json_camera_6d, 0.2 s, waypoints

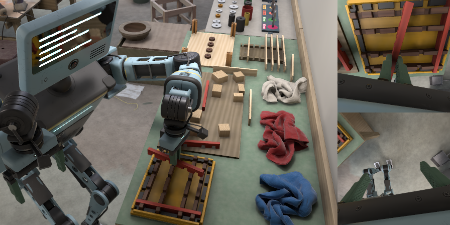R -304 164 853, 1 78 62, -60 50 -63, 110. L 20 148 1134, 1 78 62, -50 54 -67, 10. Base. Camera 930, -1 -78 -62
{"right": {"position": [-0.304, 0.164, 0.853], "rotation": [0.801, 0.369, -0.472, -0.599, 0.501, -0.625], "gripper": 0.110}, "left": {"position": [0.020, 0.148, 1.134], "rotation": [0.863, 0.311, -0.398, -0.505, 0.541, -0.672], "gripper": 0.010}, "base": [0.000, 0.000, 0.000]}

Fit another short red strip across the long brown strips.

{"right": {"position": [-0.304, 0.165, 0.853], "rotation": [0.801, 0.369, -0.472, -0.599, 0.501, -0.625], "gripper": 0.110}, "left": {"position": [0.014, 0.185, 1.101], "rotation": [0.935, 0.214, -0.284, -0.355, 0.579, -0.734], "gripper": 0.000}, "base": [0.000, 0.000, 0.000]}
